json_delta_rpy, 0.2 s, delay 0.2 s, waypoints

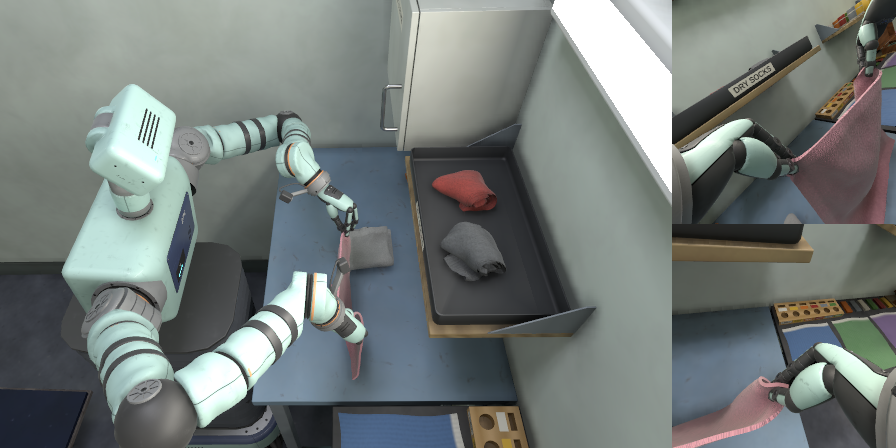R 474 -169 248, 0 56 -83, 66 -62 -42, 0, tips 13 31 104, 18 41 105, 3 38 105. L 465 63 249, 15 -33 -93, -92 30 -25, 0, tips 13 -35 105, 18 -42 106, 2 -39 106. Base. Camera 464 -589 1072, -2 63 -77, 100 0 -2

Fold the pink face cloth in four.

{"right": {"position": {"x": 28.0, "y": 1.2, "z": -10.5}, "rotation": {"roll": -0.4, "pitch": -4.5, "yaw": -2.7}, "grip": 0.01, "thumb": {"thumb_x": 2.8, "thumb_y": 25.7, "thumb_z": -12.2}, "index": {"index_x": -2.2, "index_y": -18.1, "index_z": -9.5}, "middle": {"middle_x": 1.7, "middle_y": -9.0, "middle_z": -5.6}}, "left": {"position": {"x": 28.4, "y": 1.3, "z": -10.5}, "rotation": {"roll": 0.1, "pitch": -0.7, "yaw": 1.4}, "thumb": {"thumb_x": 2.6, "thumb_y": -29.9, "thumb_z": -15.1}, "index": {"index_x": -2.9, "index_y": 19.5, "index_z": -9.9}, "middle": {"middle_x": 3.0, "middle_y": 9.7, "middle_z": -5.8}}, "base": {"forward": 0.6, "left": 0.0, "turn_left": 0.0}}
